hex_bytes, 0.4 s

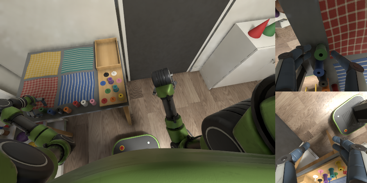R 128 674 354, 0 100 0, -33 0 -94, 60, tips 0 -39 145, 12 38 146, -12 38 146. L -624 772 247, 0 100 0, 20 0 98, 52, tips 0 35 146, 12 -35 147, -12 -34 147. Base. Camera 808, 0 90 44, 100 0 0

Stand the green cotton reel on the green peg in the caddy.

800800800800800800850800800800800800800800800800800800800800800800B128007A280280087480180085A7FE800800800
